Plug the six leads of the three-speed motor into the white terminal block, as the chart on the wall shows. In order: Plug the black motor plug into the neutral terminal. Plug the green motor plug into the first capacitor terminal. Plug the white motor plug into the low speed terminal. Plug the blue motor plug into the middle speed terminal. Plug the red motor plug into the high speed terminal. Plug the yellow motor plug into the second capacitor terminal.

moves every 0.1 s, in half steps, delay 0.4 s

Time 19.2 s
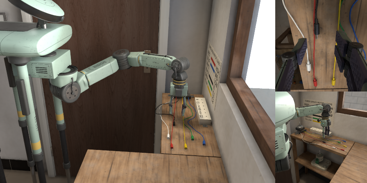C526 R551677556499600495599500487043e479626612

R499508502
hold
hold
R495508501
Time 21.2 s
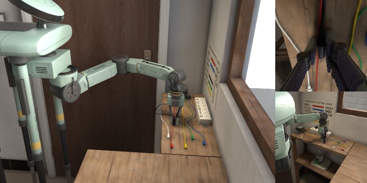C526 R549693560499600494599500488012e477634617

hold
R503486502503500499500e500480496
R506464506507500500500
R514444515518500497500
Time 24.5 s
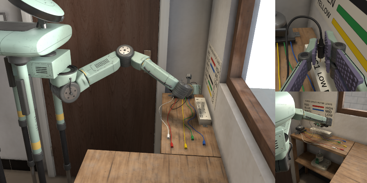C526 R585666602552532579585477453011e483618603

R514528520528524500500
R508524509521518500500
R502514504
hold
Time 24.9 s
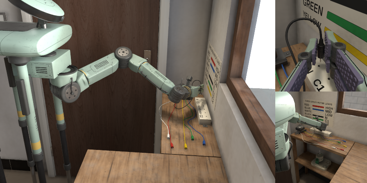C526 R591668609567516572574489434011e480622610

hold
hold
hold
R505514499
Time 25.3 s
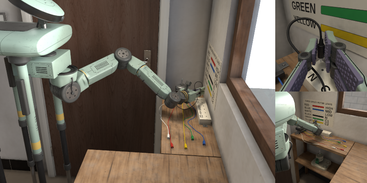C526 R593672612576506565565500424011e479624612

R510528499498500499500
R507532500
R503522499
R500516500
R500516500
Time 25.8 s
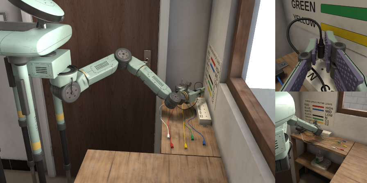C526 R594674612576506565565499424011e479625612

R500512500
hold
hold
R500514500
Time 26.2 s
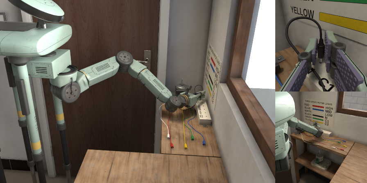C526 R594678612576506565565499424011e480629611

R500524500
R500534500
R500538500
R500540500
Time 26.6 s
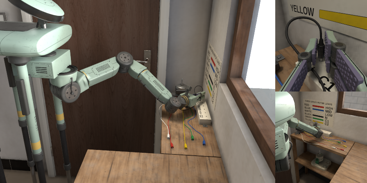C526 R594679612576505565565499424011e481630611

R500532500
R500516500
R500504500
R498496499e495480501
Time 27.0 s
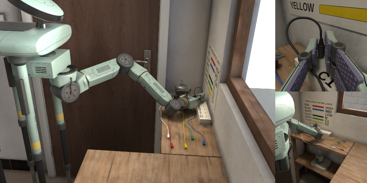C526 R594682612576503565565498424012e482633611

R498492499
R498490499
hold
hold
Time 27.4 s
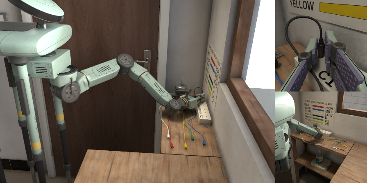C526 R594682612576505565565499424011e482633611

R498490499501500498510
R498490499501500498508
hold
hold
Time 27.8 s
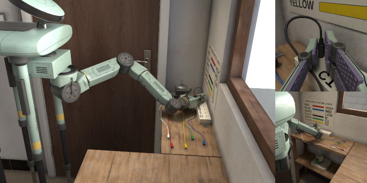C526 R595682612576507565565499424011e481631611

R496498495
R486492485499500502500
R475482467495498504500
R470476452492492509500
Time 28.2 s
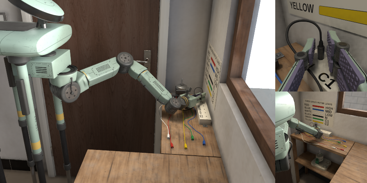C526 R594681611576506565565499424020e481630611

R470472441487486514500
R473474438483480518500
R478476443479476520500e519476463
R480482447476474521500
